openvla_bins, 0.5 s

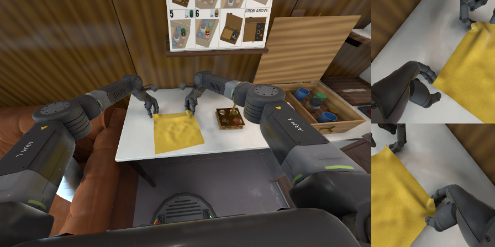R 31 -70 758, 5 91 42, -45 -36 82, 30, tips 15 24 124, 24 70 126, 7 68 125, -10 41 63, -21 39 59. L -192 -53 744, 4 91 42, -30 41 -86, 29, tips 15 -24 124, 24 -69 125, 6 -69 124, -10 -41 62, -22 -39 59. Base. Camera 585, 0 -61 -80

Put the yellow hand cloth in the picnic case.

130 106 118 184 112 153 82 128 130 128 128 127 128 128 127 128 128 127 130 128 128 128 123 108 117 190 135 111 81 128 127 128 127 129 128 128 129 129 128 128 130 128 128 128 128 128 128
